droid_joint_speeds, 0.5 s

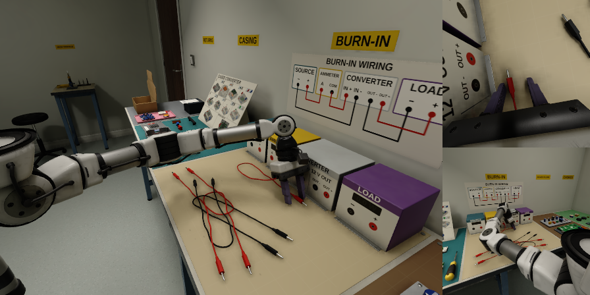R joints -16 82 73 64 87 89 56, 847 -247 15, -8 -36 -93, -97 24 -1, 44. Torso joints 577. Base. Camera 307 -539 466, 58 69 -43, 76 -65 -2

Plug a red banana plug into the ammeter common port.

[-0.01, -0.01, 0.00, 0.01, 0.00, -0.01, 0.01, 1.00, 0.000, 0.000, 0.000, 0.000]
